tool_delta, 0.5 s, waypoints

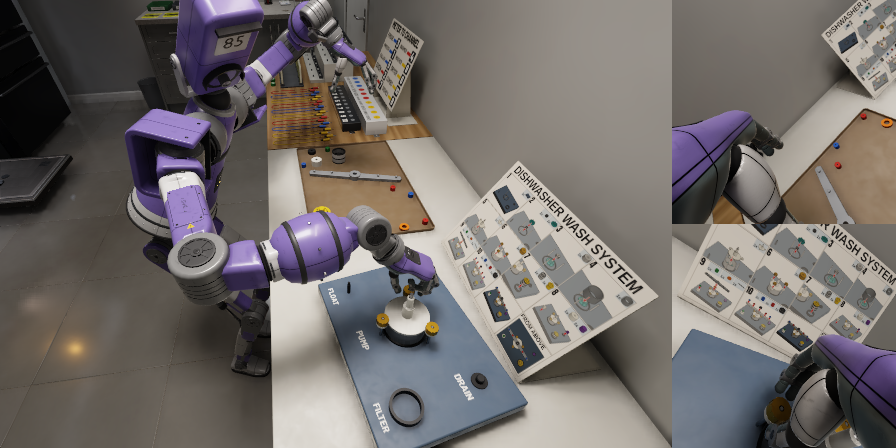R 160 624 485, 0 100 -1, 100 0 -1, 34, tips 14 22 124, 23 72 126, 7 71 125, -10 40 65. L 46 397 1060, 0 100 0, -99 0 10, 96, tips 15 12 123, 21 -106 124, 4 -106 125, -13 -107 122. Base. Camera 730, 0 66 75, 100 1 0

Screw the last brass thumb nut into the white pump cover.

R500500501500500500491t501504501i500495500m500495500r500500500 L500500500 B500500500
